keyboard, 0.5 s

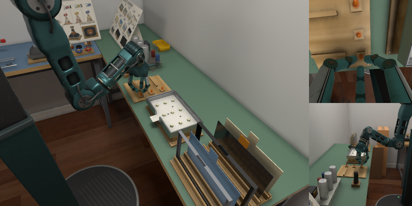R -74 594 822, 0 100 0, -19 0 -98, 20, tips 0 -18 153, 16 9 152, -16 9 152. Base. Camera 643, -1 64 77, 100 1 0

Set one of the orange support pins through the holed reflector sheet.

> f21 s1 x7 thumb 0 5 0 index -4 -1 0 middle 4 -2 -1
